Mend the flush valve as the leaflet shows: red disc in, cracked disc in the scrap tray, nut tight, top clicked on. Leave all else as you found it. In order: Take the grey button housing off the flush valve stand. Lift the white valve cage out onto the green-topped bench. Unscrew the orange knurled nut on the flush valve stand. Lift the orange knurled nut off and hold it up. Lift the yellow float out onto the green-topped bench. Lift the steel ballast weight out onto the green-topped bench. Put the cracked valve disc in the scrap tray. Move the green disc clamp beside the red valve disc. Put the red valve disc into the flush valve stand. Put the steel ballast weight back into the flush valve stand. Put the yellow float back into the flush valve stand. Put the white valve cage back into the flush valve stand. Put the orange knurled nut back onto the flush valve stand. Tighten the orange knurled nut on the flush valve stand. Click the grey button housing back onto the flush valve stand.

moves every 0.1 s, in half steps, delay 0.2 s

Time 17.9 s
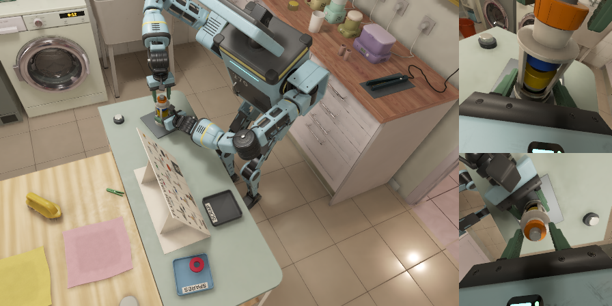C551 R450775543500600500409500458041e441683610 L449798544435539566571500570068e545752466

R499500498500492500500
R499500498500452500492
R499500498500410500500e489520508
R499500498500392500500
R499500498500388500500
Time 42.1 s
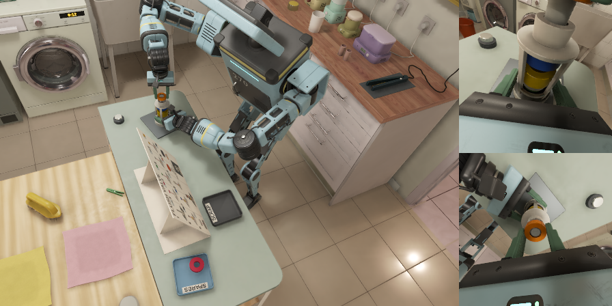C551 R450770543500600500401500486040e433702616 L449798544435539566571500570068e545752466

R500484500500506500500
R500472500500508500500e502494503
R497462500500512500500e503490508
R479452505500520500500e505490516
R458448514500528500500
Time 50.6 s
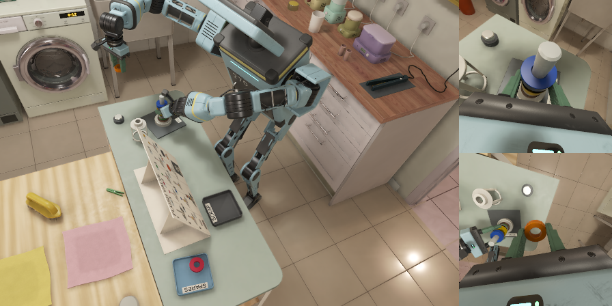C551 R404747557500600500421500561040e436700627 L450787546446563556571500570051e532709477

L499404498
L500402500
L500410500
L504430495500498500500
L508452487
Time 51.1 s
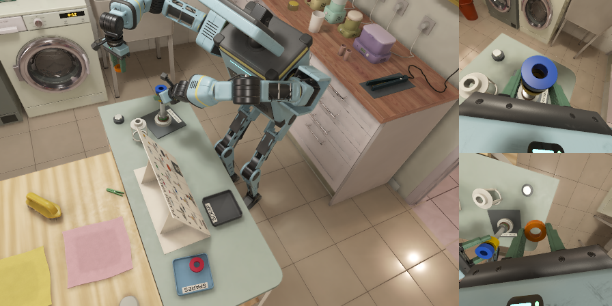C551 R404747557500600500421500561040e436700627 L450762545446563555572500570051e537692478

L517474475502496499500
L526490461502492499500
L538504444500486500500
L549516432500484500500
L551530428500484500500
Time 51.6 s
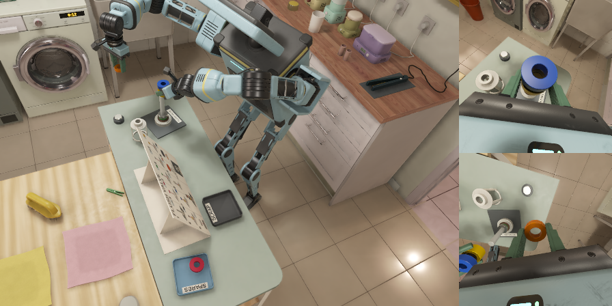C551 R404747557500600500421500561040e436700627 L456756536442563552567500575051e546684474

L551544425500484500500
L549554429500484500500
L549558432500484500500
L549560432500482500500
L549560432499482498500
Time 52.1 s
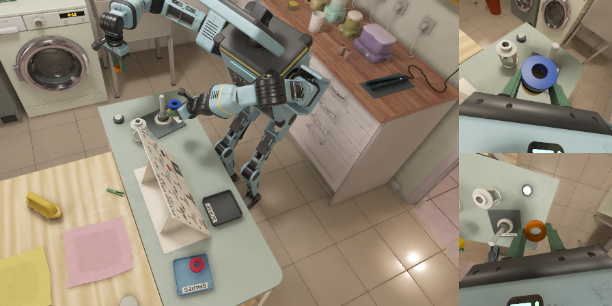C551 R404747557500600500421500561040e436700627 L470768517434563542554500584051e556683463

L549558432499484498500
L547560433500484500500
L544568438500482500500
L540574446500482500500
L530580460499488498500
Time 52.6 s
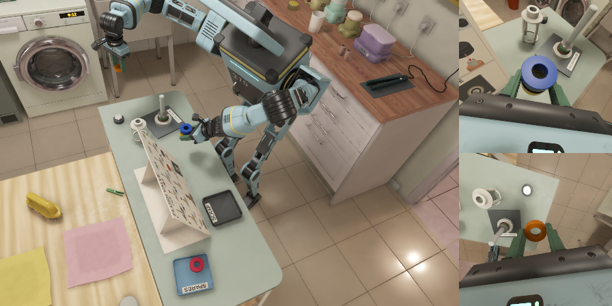C551 R404747557500600500421500561040e436700627 L482785498428563531539500592051e563691454

L521580475
Re501500502 L511568484e511576472
L504552495e512566479
Re499502498 L502534499e506544488
R500500500 L500522500e501526494
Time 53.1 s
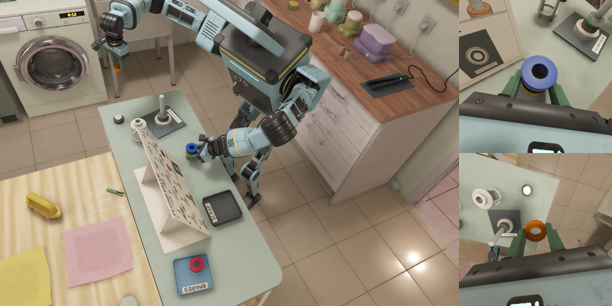C551 R404747557500600500421500561040e436699627 L487805491427563527534500594051e565710446

hold
hold
hold
L500502500
L500502500500500500519
hold
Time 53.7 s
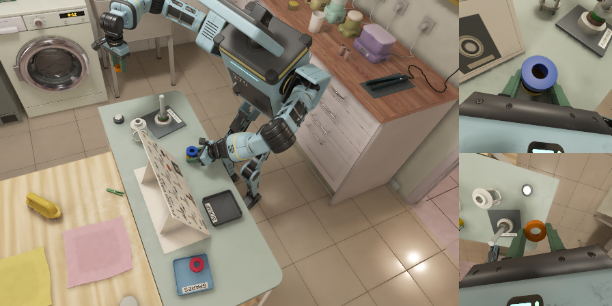C551 R404747557500600500421500561040e436700627 L487807491427563526534500594051e565713445

hold
hold
L500498500
L506494498
L515490494e526502488
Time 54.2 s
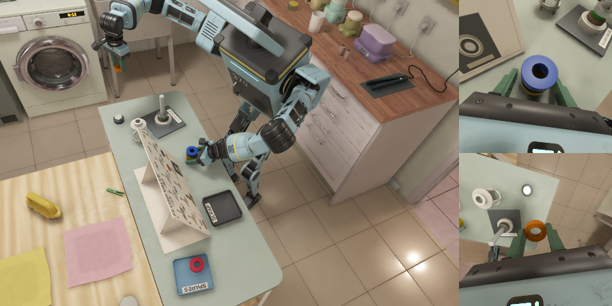C551 R404747557500600500421500561040e436700627 L487808491427563526534500594070e565713445

L529482489e549502479
L541470488e562492477
L544450492500504500500e560462483
L537430500500508500500e554440495
L509420518500512500500e523432511
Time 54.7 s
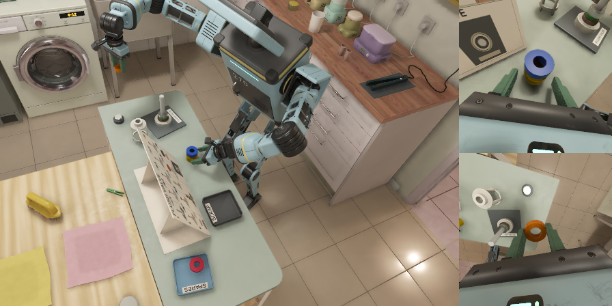C551 R404747557500600500421500561040e435701627 L496800489427563527535500594070e578710441

L476418535501516502500e488432524
L456436552502518499500e463446530
L445452560500518500494
L441476568500518500500
L437492573500518500500
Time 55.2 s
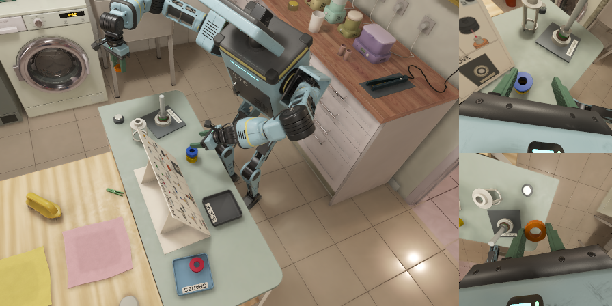C551 R404747558500600500421500561040e435701627 L490782499432563538548500588065e574694447

L437508573500518500500
L437514573500518500500
L437514573500516500500
L437512573501516502500
L439512569501516502500
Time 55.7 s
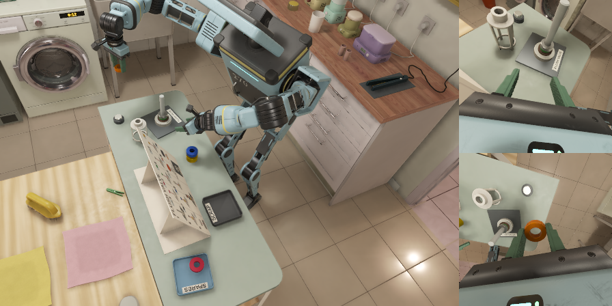C551 R404747557500600500421500561040e436700627 L473783520440563548562500578064e553698458

L445512563500514500500
L462508546500510500500
L477504527498506501500
L489502513
L496500505
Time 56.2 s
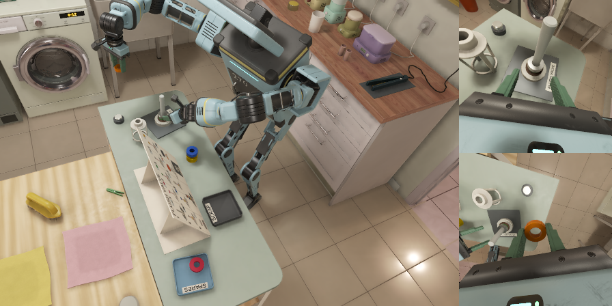C551 R404747558500600500421500561040e436700627 L460785535445563555571500570064e540705467

L498500501
hold
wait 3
L494506505
L485514513
L475526526500502500500
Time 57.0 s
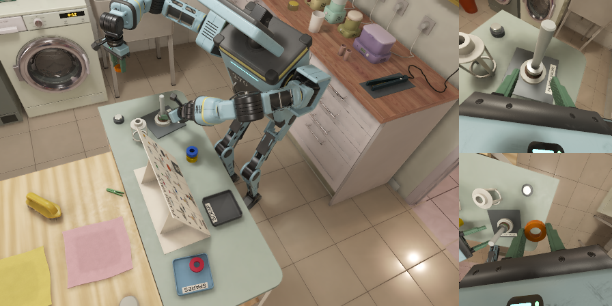C551 R404747557500600500421500561040e436700627 L459786536445563555571500570064e539705468

L465534533
L468534534
L473528527
L481520519
L488512511
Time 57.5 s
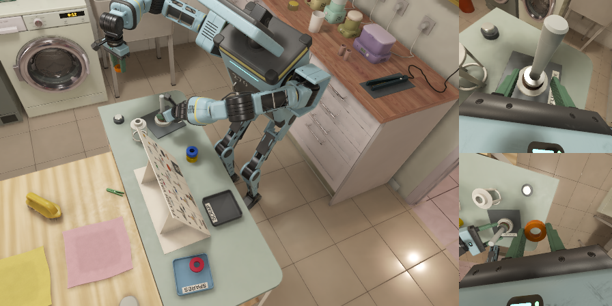C551 R404747558500600500421500561040e436700627 L451794544446563556572500570064e531714476

L494506505
hold
hold
L500500500500500500476
hold
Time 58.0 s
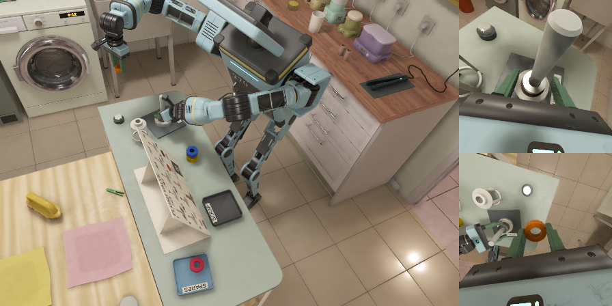C551 R404747557500600500421500561040e436700627 L450796545446563555571500570064e530716478

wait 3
L500500500500500500492
hold
hold
L500488500
L500472500
L500448500
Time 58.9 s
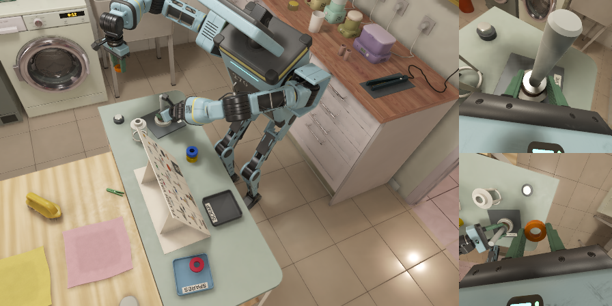C551 R404747557500600500421500561040e436700627 L450795545446563555571500570045e530715478

L500426500
L499408498
L499400498
L499398498
L502400496501498502500
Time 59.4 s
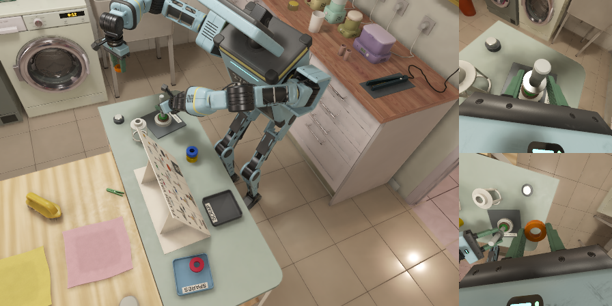C551 R404747557500600500421500561040e436700627 L450777545446563555572500570045e534698479

L525420484501496502500
L550446470500492500500
L569486462502490499500
L576522459502488499500
L567554463500488500500
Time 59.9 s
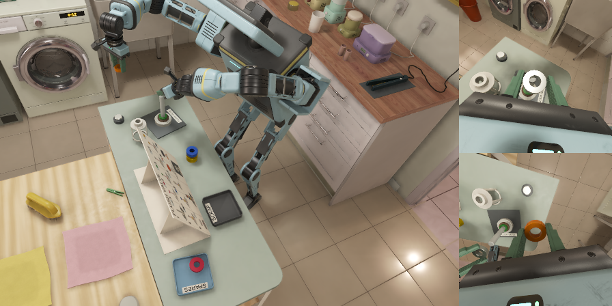C551 R404747557500600500421500561040e436700627 L457756541443563553568500573045e546681475

L553574468500488500500
L547586473500488500500
L544586475500488500500
L541590478499488498500e485556476
L536592481499490498500e484568475
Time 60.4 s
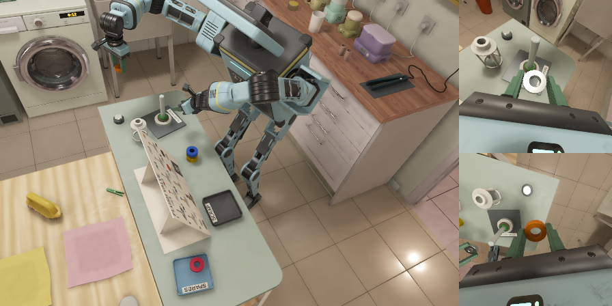C551 R404747557500600500421500561040e436700627 L472772532438563547560500580045e549685469

L527596485500492500500e482578476
L520594490e479582481
L514580495e488574487
L506562498e491558492
L502540499
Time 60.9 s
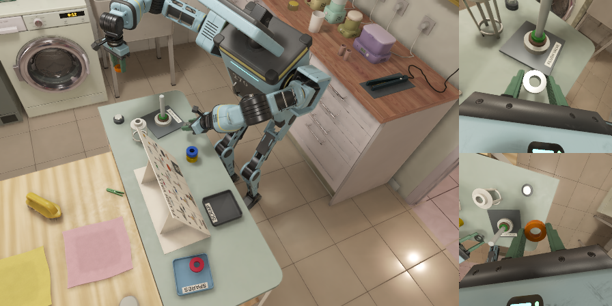C551 R404747557500600500421500561040e436700627 L481800527434563542553499584045e544708462

L503526500
L500508500
hold
hold
L500500500500500500514
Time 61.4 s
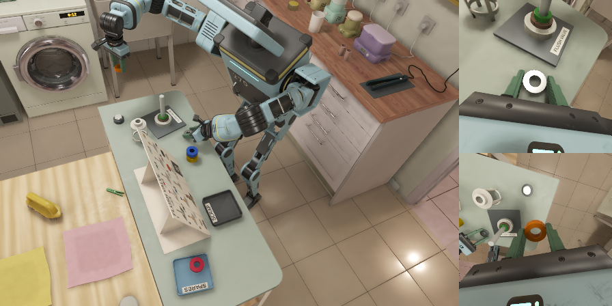C551 R404747557500600500421500561040e436700627 L481808527434563542553500585045e543714461

hold
hold
hold
L500496500
L502490499
L505476496
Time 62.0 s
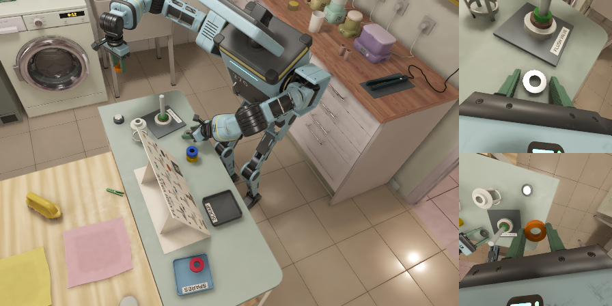C551 R404747557500600500421500561040e436700627 L481808527434563542553500585059e543714462

L508460494
L500448497500502500500
L484438505500508500500
L458444514500514500513
L433470524500518500500
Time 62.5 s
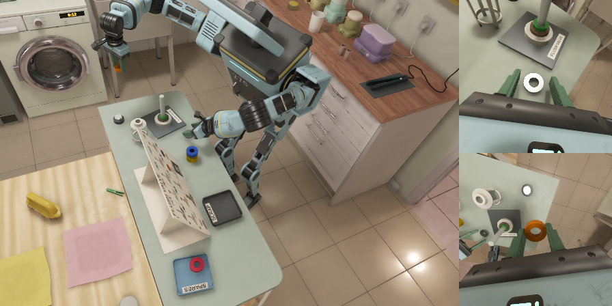C551 R404747557500600500421500561040e436700627 L482798526435563542555500584059e546703461

L424488531500522500500
L425494530500520500500
L439494525500516500500
L462496516500510500500
L480498507500506500500
